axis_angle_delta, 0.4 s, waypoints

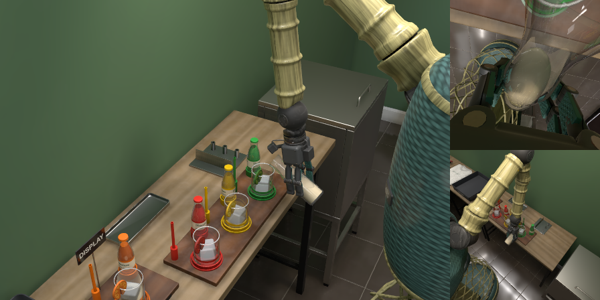R 356 -382 937, -17 10 -98, -48 -88 -1, 57. Base. Camera 463 911 1946, 8 -82 -57, -100 -9 0

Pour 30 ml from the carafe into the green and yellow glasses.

position: -0.1 0.1 -0.7; rotation: -0.28 -0.96 -0.02 0.2; gripper: 4.7
base: 0.0 0.0 0.0
